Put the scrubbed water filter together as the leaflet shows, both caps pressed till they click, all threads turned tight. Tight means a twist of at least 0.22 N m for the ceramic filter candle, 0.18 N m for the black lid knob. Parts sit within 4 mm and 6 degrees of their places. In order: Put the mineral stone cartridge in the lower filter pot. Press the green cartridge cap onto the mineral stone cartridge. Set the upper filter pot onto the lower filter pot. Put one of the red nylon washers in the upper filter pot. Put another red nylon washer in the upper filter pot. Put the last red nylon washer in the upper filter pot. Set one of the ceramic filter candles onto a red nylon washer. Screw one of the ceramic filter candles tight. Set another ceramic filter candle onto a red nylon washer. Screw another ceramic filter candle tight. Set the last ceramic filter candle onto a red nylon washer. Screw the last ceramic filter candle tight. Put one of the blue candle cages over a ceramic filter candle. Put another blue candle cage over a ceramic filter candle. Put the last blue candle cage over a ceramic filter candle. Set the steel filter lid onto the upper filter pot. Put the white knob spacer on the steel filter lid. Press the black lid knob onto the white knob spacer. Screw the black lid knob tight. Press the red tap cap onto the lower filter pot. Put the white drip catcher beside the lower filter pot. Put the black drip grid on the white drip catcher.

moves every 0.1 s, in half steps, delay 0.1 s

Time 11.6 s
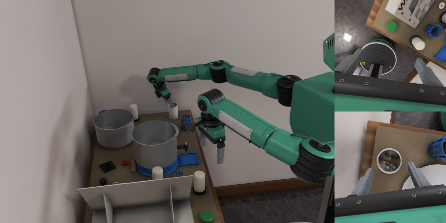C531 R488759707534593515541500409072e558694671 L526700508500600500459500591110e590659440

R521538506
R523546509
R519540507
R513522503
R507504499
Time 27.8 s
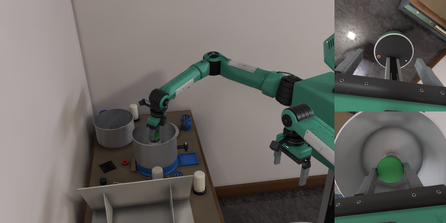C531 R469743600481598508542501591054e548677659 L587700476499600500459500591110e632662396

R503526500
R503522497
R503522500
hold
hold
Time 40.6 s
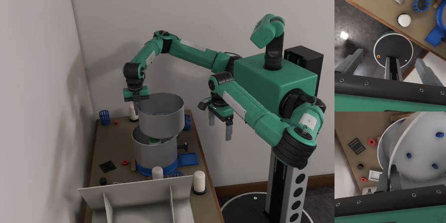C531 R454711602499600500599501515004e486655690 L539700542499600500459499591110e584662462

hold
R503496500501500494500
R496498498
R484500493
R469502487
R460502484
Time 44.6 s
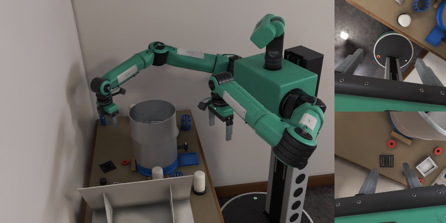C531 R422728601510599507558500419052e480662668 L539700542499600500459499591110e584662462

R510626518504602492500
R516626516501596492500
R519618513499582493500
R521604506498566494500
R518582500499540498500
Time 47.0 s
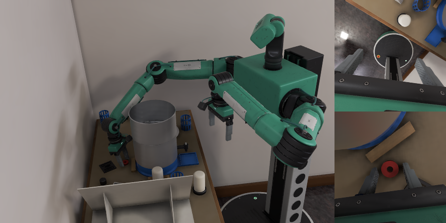C531 R429782604520598493465500406052e476689671 L539700542499600501459499591110e584662462

R501498502500500500460
R501498502500500500460
R502498499500500500460
R503498500500500500490
R503498500500500500490
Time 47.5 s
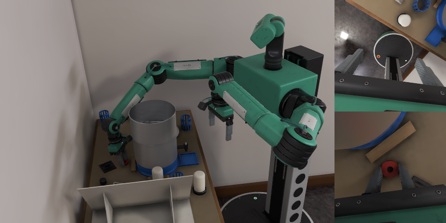C531 R429782604520598493465500406034e476689671 L539700542499600500459499591110e584662462

R501496502498500501490
hold
R503498500500500500500
hold
R503498500
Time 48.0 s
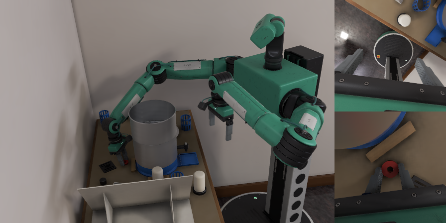C531 R429782604520598492465500406034e476689671 L539700542499600500459499591110e584662462

hold
hold
R500478500
R496452501
R488420505
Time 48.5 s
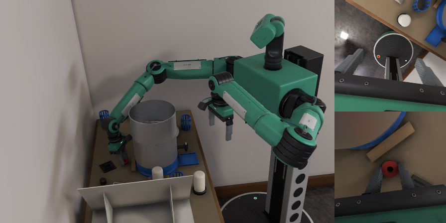C531 R428777604520598492465500406034e476687672 L539700542499600501459499591110e584662462

R482398507500502500500
R478382508
R479378509
R482378507500502500500e506448495
R485376504e505448488
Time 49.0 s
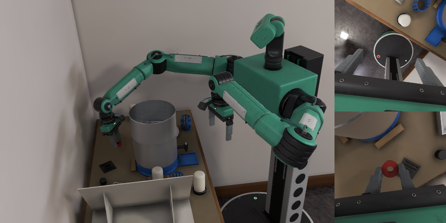C531 R423748606519598492464499407034e478673675 L539700542499600500459499591110e584662462

R493374501502502499500e508450485
R500374497502502499500e510450484
R512376493500502500500
R527380488500502500500
R549388480500502500500
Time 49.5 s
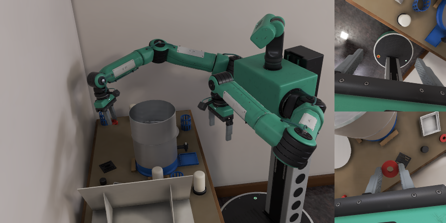C531 R423718605519598492462500407034e480661674 L539700542499600500459499591110e584662462

R566400474499502498500
R587424467499502498500
R601448465502504499500e520460517
R612480466e518468522
R617508468499502498500e512482524
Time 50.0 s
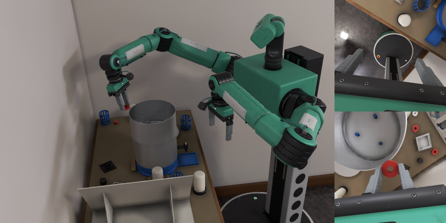C531 R447698596519598492459500409034e487646680 L539700542499600501459499591110e584662462

R615536472499502498500
R609552477
R598568481499502498500
R584574485
R558566491
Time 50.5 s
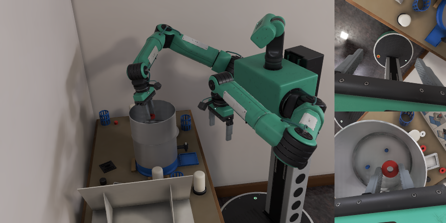C531 R474712591519598491458500409034e488647685 L539700542499600501459499591110e584662462

R533550496
R514528498
hold
R503498500
hold
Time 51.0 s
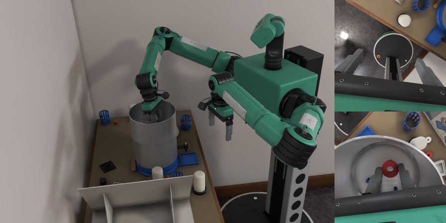C531 R478719590519598491458500409034e487649685 L539700542499600501459499591110e584662462

hold
hold
R501514502
R501532502
R504548502e492514491
R504554502
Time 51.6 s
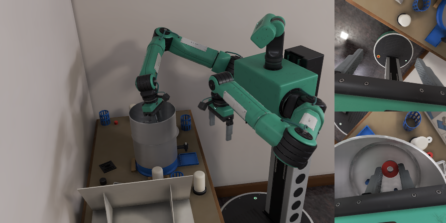C531 R478724590519598491458500409034e486651685 L539700542499600500459499591110e584662462

R503548500
R501538502
R501532502
R501526502
R503516500
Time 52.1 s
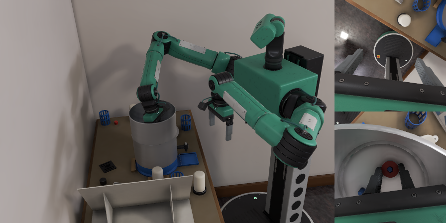C531 R478735590519598491458500409034e484655684 L539700542499600501459499591110e584662462

hold
hold
R503500500500502500511
hold
R503500500
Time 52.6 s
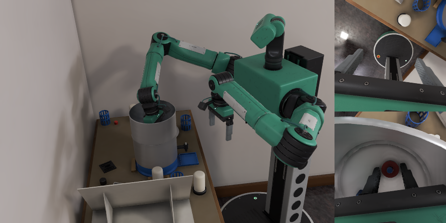C531 R478737590519598491457500410045e484656683 L539700542499600501459499591110e584662462

hold
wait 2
R503474500
R503448500
R504416502501498502500
R509394505503496503500
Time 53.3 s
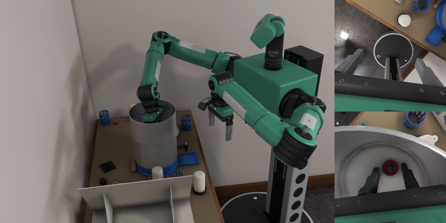C531 R478730590519598491457500410045e485652685 L539700542499600501459499591110e584662462

R523378512502496506500e529444513
R541380518504496507500e534442519
R570398528504494507500e535448526
R593430534504492507500e533460530
R611474530504494507500e528470524
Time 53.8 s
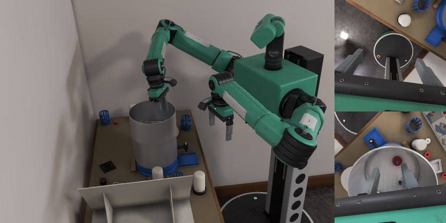C531 R489701595513599494462499408045e495638692 L539700542499600501459499591110e584662462

R617516522504494507500e518478509
R613552508505494506500e505482481
R604578491505494506500e492486450
R593596477504494507500e483490423
R581600472502494506500e480494404
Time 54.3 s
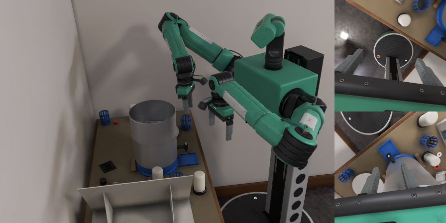C531 R515709598507600498466500406045e497633689 L539700542499600500459499591110e584663462

R575602474502494506500
R571600480502494506500
R558580488501496504500
R540554495
R521526501498498501500
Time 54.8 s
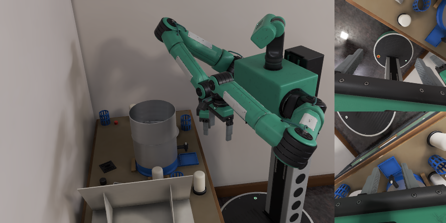C531 R534735592501600501471501404045e493632661 L539700542499600501459499591110e584662462

hold
R501500502
hold
B500500499
B500500491
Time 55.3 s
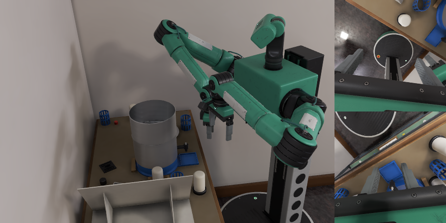C531 R536738592500600500472500404045e493633658 L539700542499600501459499591110e584663462

R501498502 B500500475
B500500458
B500500445
B500500437
B500500434
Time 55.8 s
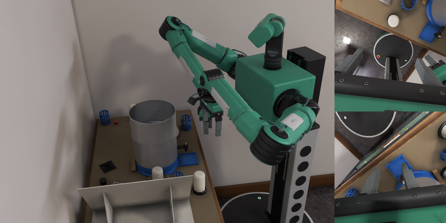C531 R534738605501600500457500410045e501633677 L528700555499600501474499597110e560663470

B500500437
B500500444
B500500456
B500500472
hold
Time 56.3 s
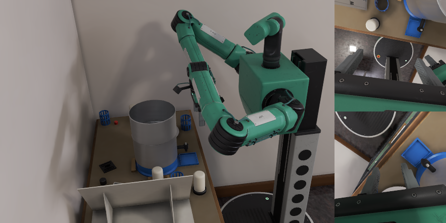C531 R534738621501600500441500419045e515633697 L519700573499600501492499600110e535662482

hold
hold
hold
hold
L488498489500488500500
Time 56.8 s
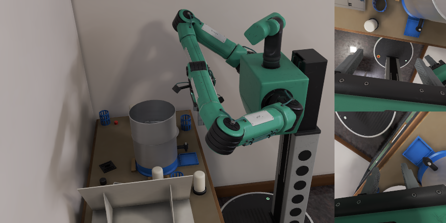C531 R534738621501600500441500419045e515633697 L519700573499600501492499600110e535662483

L469498472500472497460
L443502454501448494460
L422508443502428493460
L403520445504410492467e515516480
L392528454506400492500e505514491
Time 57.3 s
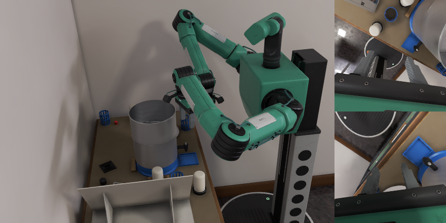C531 R534738621500600500441500419045e515633697 L505701562503600503450499587056e539665478

L391534466508396494500e494514502
L390536474507394496500e488516507
L392534483509394498500e482516513
L392532488510394500500e477512519
L392532496510394502500
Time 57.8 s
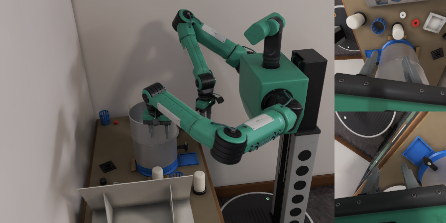C531 R534738621500600500441500419045e515633697 L475711554502599514400501508052e538669478

L392530501509394505500
L391530510509394508500
L391532515508394509500
L390538518506394511500
L395546517506394513500e450502565
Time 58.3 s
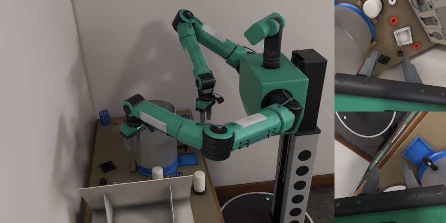C531 R534738621500600500441500419045e515633697 L446720554483597515438501422052e529672486

L401564512503394513500
L410578504502396514500
L421596495499396514500
L432604487496402514500
L448600484495416509500
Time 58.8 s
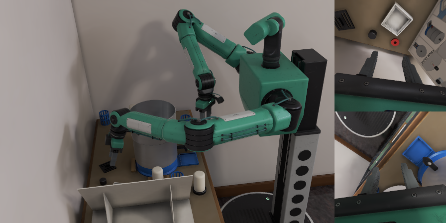C531 R534738621500600500441500419045e515633697 L420744553469594488537500407052e514679509

L460588484495436509500
L468586483497464505500
L469588481498488504500
L474576485
L482556491
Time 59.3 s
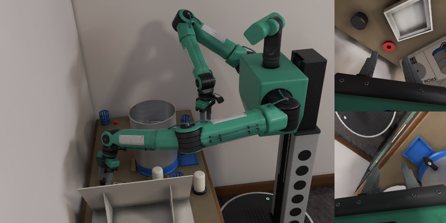C531 R534738621500600500441500419045e515633697 L410765548471593476564500423052e509691522

L492530496
hold
hold
hold
hold
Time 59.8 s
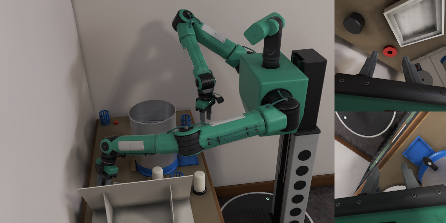C531 R534738621501600500441500419045e515633697 L408771547470592476563500422052e509697525

hold
hold
L504496502
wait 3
L494516492
L486536486
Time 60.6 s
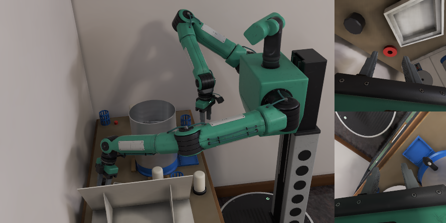C531 R534738621500600500441500419045e515633697 L408772547470592476563500422052e508698526

L486546486
L488538489
L495522494
hold
hold
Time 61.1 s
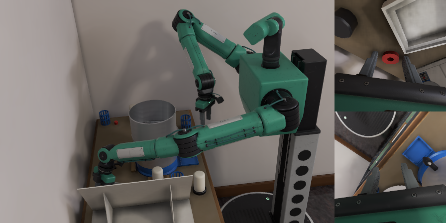C531 R534738621501600500441500419045e515633697 L404780544470593476563500422052e508704533

L504496499500500500460
L504498499500500500460
L503498500500500500460
L503498500500500500490
L503498500500500500490
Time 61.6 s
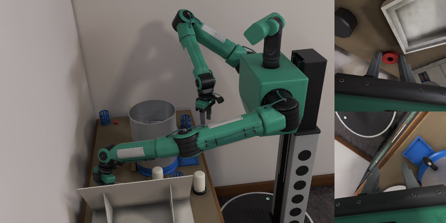C531 R534738621501600500441500419045e515633697 L404780544470593476563500422035e508704533

L506498501500500500490
hold
hold
hold
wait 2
L504474502
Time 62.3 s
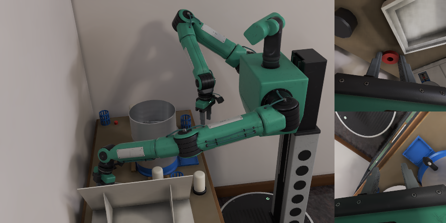C531 R534738621501600500441500419045e515633697 L404780544470593476563500422035e508704533

L505446503
L512408511
L522386523500502500500
L532374536
L539374543500502500500
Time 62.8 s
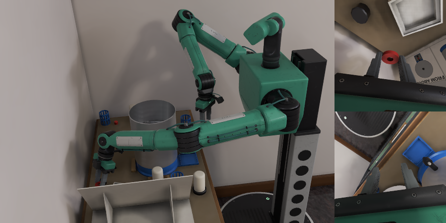C531 R534738621501600500441500419045e515633697 L408757549470592477562501422035e509689523

L542376548500502500500e506424485
L546380553e508426494
L550384557500502497500e508434501
L551386559500504497500e509438505
L554388559
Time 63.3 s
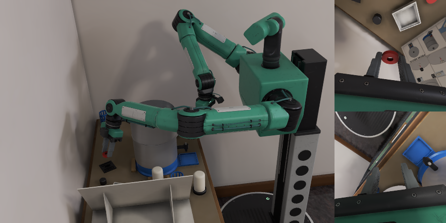C531 R534738621501600500441500419045e515633697 L420726563469592477560500420035e512669519

L558390561500502500500
L565394563500502500500
L572400565500502500500
L580416571500502500500
L585434578502504499500
